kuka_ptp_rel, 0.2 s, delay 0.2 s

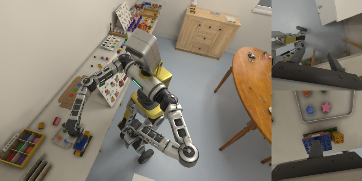R joints 75 4 -88 50 -102 81 101, 545 -27 867, 0 0 -100, -81 -59 0, 0. L joints 96 64 -110 141 81 -79 -9, 279 210 946, 0 0 -100, 100 7 0, 74. Torso joints 451. Base. Camera 588 495 1892, -47 -49 -74, -79 61 10

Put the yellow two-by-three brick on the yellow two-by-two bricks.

R: PTP_REL {A1 0.06, A2 0.01, A3 0.02, A4 0.07, A5 0.02, A6 0.06, A7 0.05}
L: PTP_REL {A1 -0.03, A2 0.02, A3 -0.03, A4 0.03, A5 -0.07, A6 0.03, A7 0.02}
